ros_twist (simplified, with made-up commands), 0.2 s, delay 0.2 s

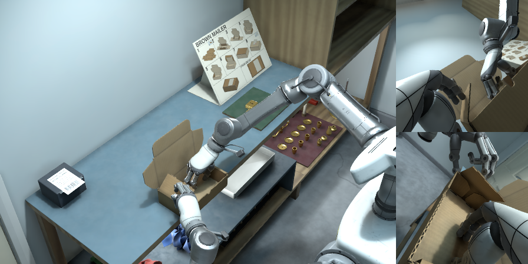R 697 -61 20, 19 -2 -98, 20 98 2, 38, tips 14 24 134, 25 77 135, 7 78 135, -11 43 71. L 648 91 79, 73 -32 -60, -49 37 -79, 63, tips 12 -11 134, 25 -91 135, 7 -90 135, -10 -43 72. Base. Camera -103 887 1289, 49 -59 -64, -78 -63 -2

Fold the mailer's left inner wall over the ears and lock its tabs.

right_twist: {linear: {x: 0.000, y: 0.000, z: 0.000}, angular: {x: 0.00, y: 0.00, z: 0.00}}
right_gripper: {position: 0.038}
right_thumb: {thumb_x: 0.000, thumb_y: 0.000, thumb_z: 0.000}
right_index: {index_x: 0.000, index_y: 0.000, index_z: 0.000}
right_middle: {middle_x: 0.000, middle_y: 0.000, middle_z: 0.000}
right_ring: {ring_x: 0.000, ring_y: 0.000, ring_z: 0.000}
left_twist: {linear: {x: 0.012, y: -0.010, z: -0.017}, angular: {x: 0.23, y: 0.47, z: -0.28}}
left_gripper: {position: 0.071}
left_thumb: {thumb_x: -0.004, thumb_y: 0.009, thumb_z: 0.000}
left_index: {index_x: 0.000, index_y: -0.010, index_z: 0.000}
left_middle: {middle_x: 0.000, middle_y: -0.012, middle_z: 0.000}
left_ring: {ring_x: 0.000, ring_y: 0.000, ring_z: 0.000}
cmd_vel: {linear: {x: 0.000, y: 0.000}, angular: {z: 0.00}}
